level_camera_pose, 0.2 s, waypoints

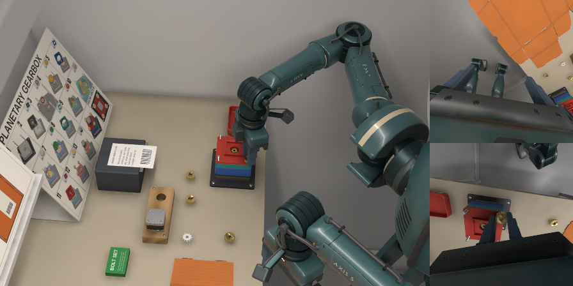R 109 1171 1087, 0 100 1, 31 1 -95, 23. L 153 1022 627, 0 100 0, -54 0 84, 110. Base. Camera 1268, 2 72 69, 100 -2 0
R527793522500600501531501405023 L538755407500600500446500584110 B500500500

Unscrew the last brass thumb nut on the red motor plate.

R527793521500600501530501405038
